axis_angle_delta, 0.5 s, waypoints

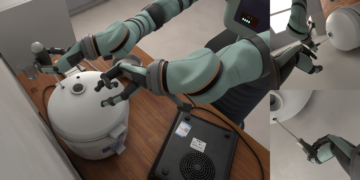R 762 -262 395, 44 -89 -12, 88 45 -12, 23, tips 12 20 105, 20 55 105, 5 55 105. L 723 -46 427, 85 -25 -47, 28 96 0, 15, tips 13 -20 104, 13 -59 105, 5 -37 62. Camera 834 185 778, -39 -45 -80, -76 65 1

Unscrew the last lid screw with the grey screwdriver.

right position: -1.3 -0.3 -0.3; rotation: 0.04 -0.13 0.99 21.4; gripper: 0.8; thumb: 0.3 1.8 -0.5; index: -0.1 -1.0 -0.3; middle: 0.0 -0.7 -0.3
left position: 0.0 0.0 0.0; rotation: 0.85 0.51 0.14 0.1; gripper: 1.5; thumb: 0.0 0.0 0.0; index: 0.0 0.0 0.0; middle: 0.0 0.0 0.0
